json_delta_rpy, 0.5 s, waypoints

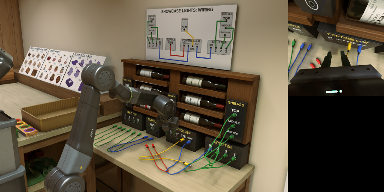R 666 -39 873, 50 17 -85, 33 -95 1, 30. Base. Camera -347 -797 1414, 70 66 -26, 69 -72 1

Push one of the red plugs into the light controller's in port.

{"arm": {"position": {"x": -50.3, "y": 71.7, "z": -23.2}, "rotation": {"roll": 0.5, "pitch": 0.2, "yaw": 34.1}}}
